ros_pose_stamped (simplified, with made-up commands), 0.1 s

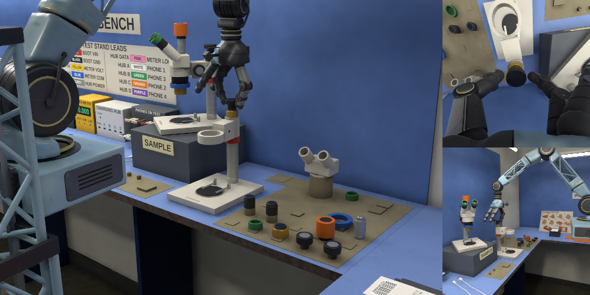R 752 21 284, 2 3 -100, 28 96 3, 49, tips 0 -37 176, 30 125 157, 0 35 178, -30 124 157. Base. Camera -526 -855 599, 78 56 -29, 58 -82 -2
pose: {position: {x: 0.7523, y: 0.0214, z: 0.2842}, orientation: {x: 0.141, y: 0.990, z: 0.014, w: 0.008}}
gripper: {position: 0.0487}
thumb: {thumb_x: 0.0000, thumb_y: -0.0374, thumb_z: 0.1757}
index: {index_x: 0.0303, index_y: 0.1249, index_z: 0.1567}
middle: {middle_x: 0.0000, middle_y: 0.0345, middle_z: 0.1781}
ring: {ring_x: -0.0303, ring_y: 0.1244, ring_z: 0.1571}
base: {forward: 0.0000, left: 0.0000, turn_left: 0.000}

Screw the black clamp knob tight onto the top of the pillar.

pose: {position: {x: 0.7526, y: 0.0214, z: 0.2842}, orientation: {x: -0.073, y: 0.997, z: 0.015, w: 0.004}}
gripper: {position: 0.0486}
thumb: {thumb_x: 0.0000, thumb_y: -0.0380, thumb_z: 0.1760}
index: {index_x: 0.0303, index_y: 0.1244, index_z: 0.1573}
middle: {middle_x: 0.0000, middle_y: 0.0346, middle_z: 0.1780}
ring: {ring_x: -0.0303, ring_y: 0.1245, ring_z: 0.1573}
